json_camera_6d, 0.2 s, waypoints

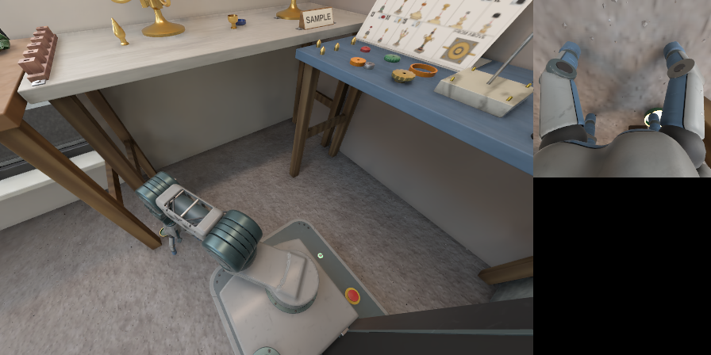R -441 303 987, -1 63 77, -98 -16 13, 160, tips 0 -93 157, 93 0 158, 0 94 158, -94 0 158. Base. Head -33 51. Camera 980, 0 -63 -77
{"arm": {"position": [-0.441, 0.303, 0.987], "rotation": [-0.205, 0.758, -0.620, -0.979, -0.162, 0.125], "gripper": 0.160, "thumb": [0.000, -0.093, 0.157], "index": [0.093, 0.000, 0.158], "middle": [0.000, 0.094, 0.158], "ring": [-0.094, 0.000, 0.158]}, "base": [0.000, 0.000, 0.000], "head": [-0.573, 0.885]}

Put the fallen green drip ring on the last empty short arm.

{"arm": {"position": [-0.421, 0.306, 0.985], "rotation": [-0.205, 0.757, -0.620, -0.979, -0.160, 0.128], "gripper": 0.160, "thumb": [0.000, -0.094, 0.157], "index": [0.094, 0.000, 0.157], "middle": [0.000, 0.094, 0.158], "ring": [-0.094, 0.000, 0.158]}, "base": [0.000, 0.000, 0.000], "head": [-0.572, 0.885]}
